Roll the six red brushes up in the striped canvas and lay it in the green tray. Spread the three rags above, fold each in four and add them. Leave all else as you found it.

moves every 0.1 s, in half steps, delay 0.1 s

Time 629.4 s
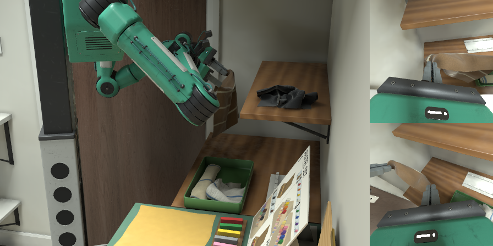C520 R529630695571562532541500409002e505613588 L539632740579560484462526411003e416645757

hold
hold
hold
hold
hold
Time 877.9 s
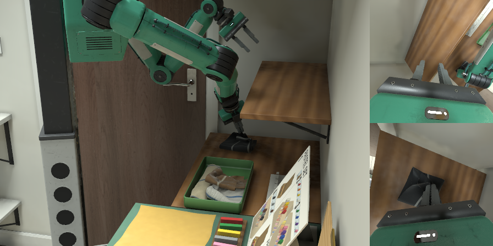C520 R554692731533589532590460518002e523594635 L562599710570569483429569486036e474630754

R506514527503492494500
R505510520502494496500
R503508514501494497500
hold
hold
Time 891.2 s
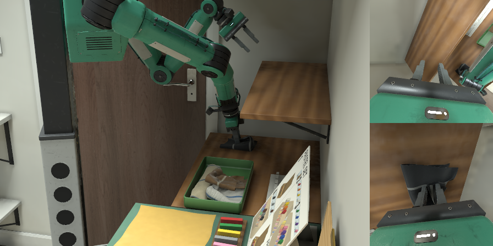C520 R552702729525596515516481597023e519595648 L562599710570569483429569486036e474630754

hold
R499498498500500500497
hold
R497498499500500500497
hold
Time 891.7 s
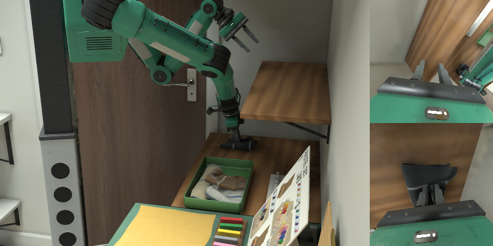C520 R552702729525596515516481597014e519595648 L562599710570569483429569486036e474630754

R496498498500500500497
hold
R499498498500500500497
hold
R497496499500500500497
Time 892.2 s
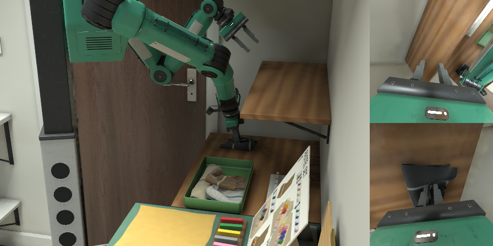C520 R552702729525596514516481597012e519595648 L562599710570569483429569486036e474630754

hold
hold
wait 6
R499498498502500499496
hold
R496498498500500500504
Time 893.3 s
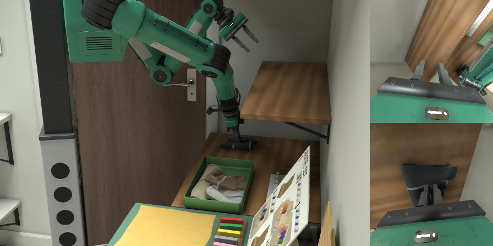C520 R552702729525596515516481597011e519595647 L562599710570569483429569486036e474630754

R496498498
hold
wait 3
R500492500502502499500
R501486502504504500500
R504478502507508500500
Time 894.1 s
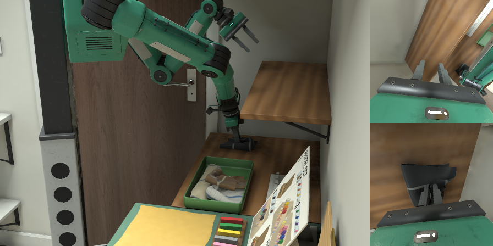C520 R552701729525595516517480596010e519594647 L562599710570569483429569486036e474630754

R505474504508512502500
R505476504510518501500
R505482504512522500500
R503486505513524502500
R505488504513526502500
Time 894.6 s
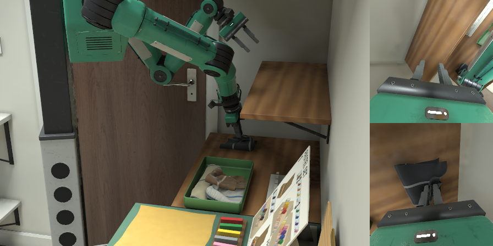C520 R553696731527594520533471590010e521593644 L562599710570569483429569486036e474630754

R505490504513526502500
R506492506513526502500
R506490506513526502500
R505490504513526502504e499502498
R504492502511522503500
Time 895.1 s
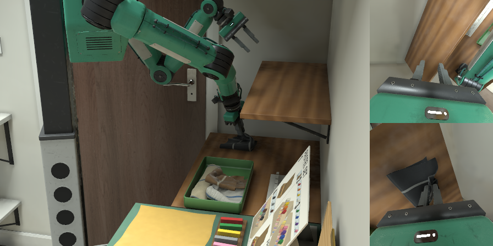C520 R555694733530592524554463575010e521595642 L562599710570569483429569486036e474630754

R503494501508514502500
R500496500503508501500
hold
hold
R499498498
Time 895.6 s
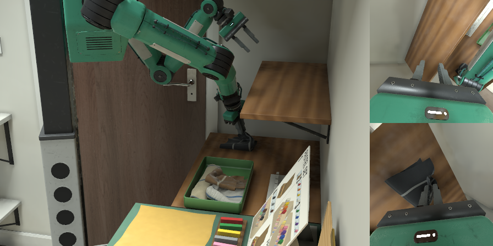C520 R556693733531592525560461570010e521595642 L562599710570569483429569486036e474630754

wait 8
R500498500503504501500
R503498501505510501500
R507498500509518504500
R511498503512522505500
R514498504514524504504
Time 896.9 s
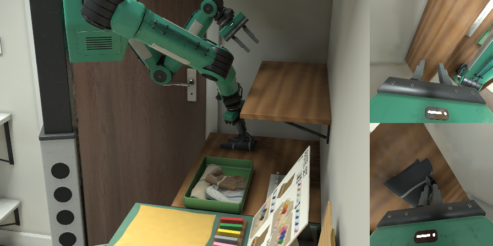C520 R557693734531591526567459562004e520597641 L562599710570569483429569486036e474630754

R514496504514526504504
R511496503512526505504
R511498503512524505500
R511498503514524504500
R513498502515524505500
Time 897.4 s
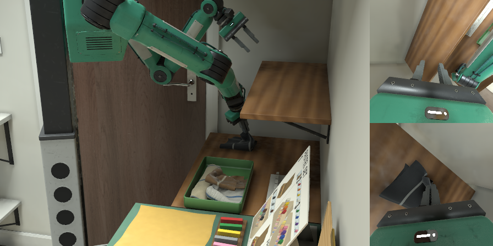C520 R561693735534590529580457541002e518600641 L562599710570569483429569486036e474630754

R512500500512524505500
R512500500512524505500
R511500503513526506500
R512502500513526506500
R512504500513524506500
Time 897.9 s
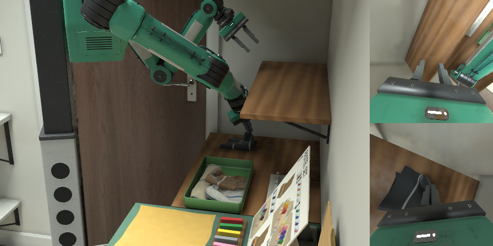C520 R565694736536588531589458516002e515603641 L562599710570569483429569486036e474630754

R511502499513524506500e496504509
R511502499511524507500e494504510
R512504498512524509500e492508509
R511506499512524509500
R511504496511524507500
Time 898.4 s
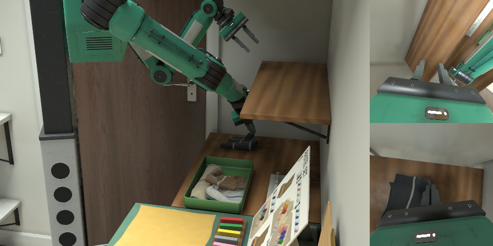C520 R569696736536587533593465491002e514605643 L562599710570569483429569486036e474630754

R510504497511524507500
R511504496512522509500
R508504498511518507500
R507502496507514505500
hold
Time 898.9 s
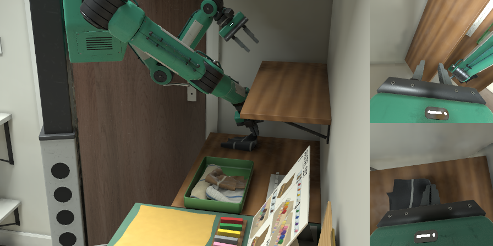C520 R572697736536587535592473470002e512607644 L562599710570569483429569486036e474630754

hold
hold
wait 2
R496496498
hold
hold
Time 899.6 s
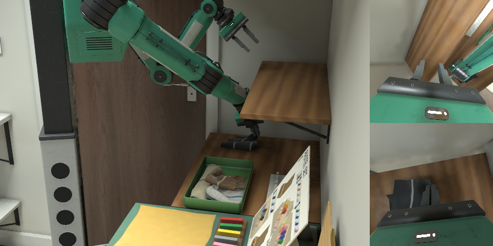C520 R572697736536587534591474468002e512607644 L562599710570569483429569486036e474630754

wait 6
R495498496
R493498492
R489500488
R485500486
R485502486
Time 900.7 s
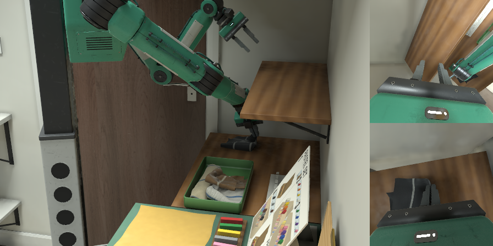C520 R570698734537587534591474468002e512608641 L562599710570569483429569486036e474630754

R489506488
R490510490
R490512494
R491510496
R494506497
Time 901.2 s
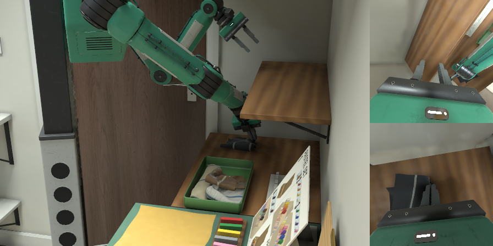C520 R568701732537587534591474468002e511610639 L562599710570569483429569486036e474630754

R495502496
R496500498
hold
hold
R497496499500502500525
hold
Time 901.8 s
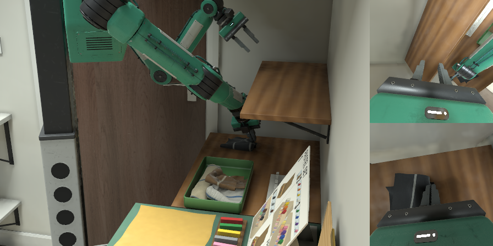C520 R568701731537587534591474468004e511610639 L562599710570569483429569486036e474630754

hold
hold
hold
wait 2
R496488498502500499514
R496478498
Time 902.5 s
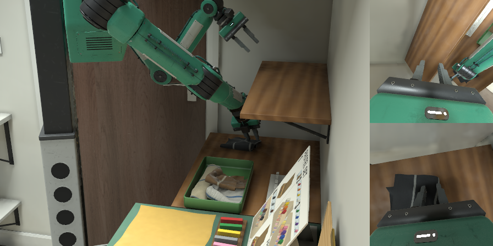C520 R568700732537586534591474468037e511610638 L562599710570569483429569486036e474630754

R495466496501502502500
R490460494502506503500
R485460490503510505500e514488476
R483466487504516507500e510492478
R483472487503524510500e503498482
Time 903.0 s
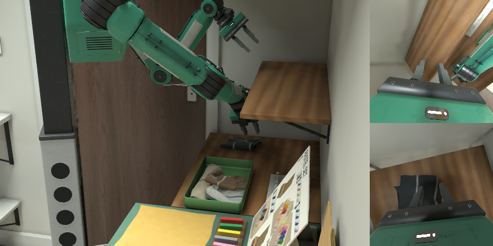C520 R565691730536587534589478460041e514608631 L562599710570569483429569486036e473630754

R482480485504528511500
R481480483505530513500
R477480481503530514500
R477478481503532514500
R476480482505532513500
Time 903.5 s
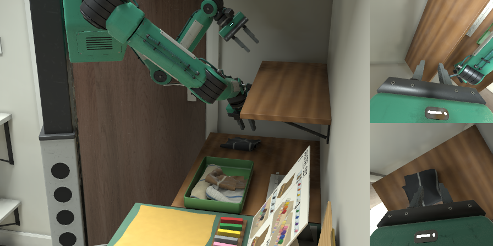C520 R561686725534590527577490437041e513610626 L562599710570569483429569486036e474630754

R478484482506530515500
R480486481505530513500
R481488483504532511500
R483490487503532510500e494506497
R486492487503532510500e496506500
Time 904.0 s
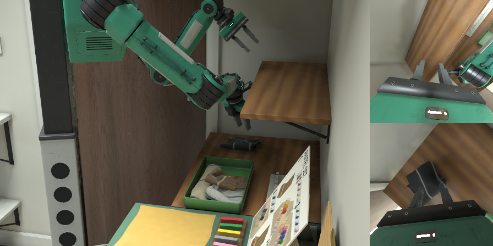C520 R556683721531593522556501417041e511613622 L562599710570569483429569486036e474630754

R487494489505532509500e493508500
R486496487504532507500
R486498487502532508500
R487498489502532508500
R487498489504532507500
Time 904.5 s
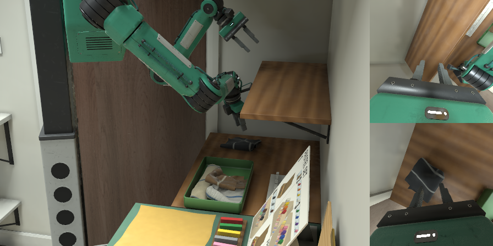C520 R553682718529594516529507405041e508616622 L562599710570569483429569486036e474630754

R487498489505534509500
R489498488505534509500
R489498488504532507500
R487500489502530508500
R491498492503526505500
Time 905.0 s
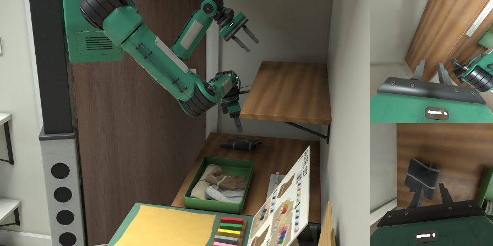C520 R550682715526596511499511401041e504620622 L562599710570569483429569486036e474630754

R492498493502520503500
hold
hold
R499498498500500500500
hold
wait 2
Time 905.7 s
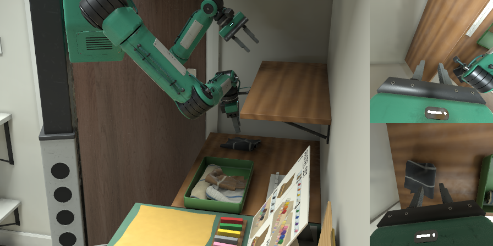C520 R549682715525596509490512401041e503621622 L562599710570569483429569486036e474630754

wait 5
R498506501500506500500
R499516503500510500500e498500513
R499528505500516500500e493504520
R500536504500520500500e488508528
R500540504500524500500e484510532
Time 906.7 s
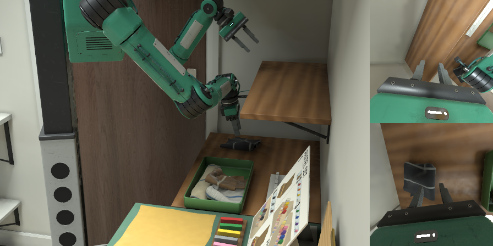C520 R550688716526596506479512403041e502622626 L562599710570569483429569486036e474630754

R500540504500524500500e484508532
R500534504500520500500e488506528
R501528502500514500500e491504521
R500522500e493502516
R498518501
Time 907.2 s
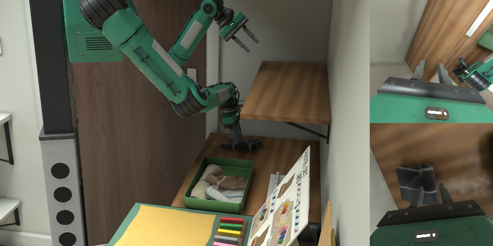C520 R550697717526596502464512407041e498624632 L562599710570569483429569486036e474630754

R497514499
R497514499
R500514500
R500516500
R499516498
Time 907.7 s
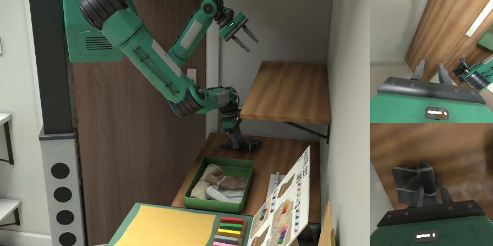C520 R551702717526596502465512407041e497624634 L562599710570569483429569486036e474630754

R497514499
R497510499
R499508498
hold
hold
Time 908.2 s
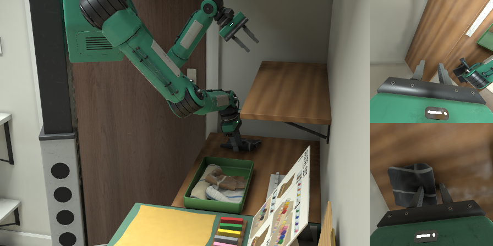C520 R551705717526596502465512407041e496624636 L562599710570569483429569486036e474630754

hold
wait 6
R497498499500500500497
hold
R497498499502500499497
hold
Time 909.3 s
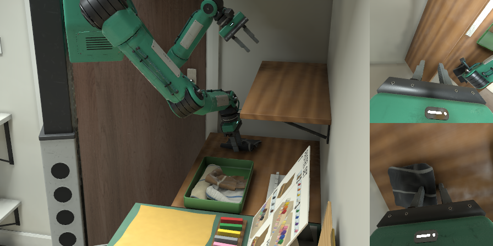C520 R550705717527596503465512407035e496625635 L562599710570569483429569486036e474630754

R499498498500500500497
hold
R499498498500500500497
hold
R497498499500500500497
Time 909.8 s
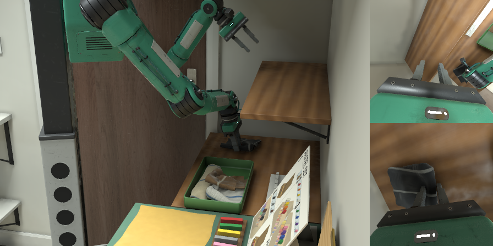C520 R551705717526596503465512407029e496625635 L562599710570569483429569486036e474630754

hold
R499498498500500500497
R499498498
R499498498500500500497
hold
